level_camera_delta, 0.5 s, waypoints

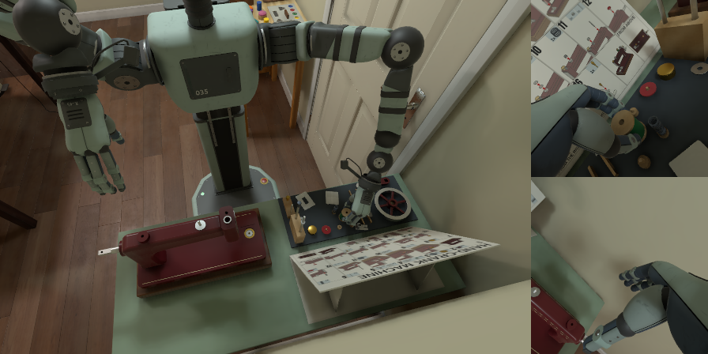R -246 370 262, 0 100 0, 24 0 -97, 81, tips 13 -10 103, 18 89 104, 3 90 105, -11 90 102. L 259 800 362, -25 97 3, 13 0 99, 25, tips 13 -20 105, 20 -57 105, 6 -57 105, -9 -36 47. Base. Camera 849, 0 85 53, 100 0 0

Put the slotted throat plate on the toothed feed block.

R500500500500500500500 L501508500499500498485t501488497i499506498m500506498r500500500 B500500500
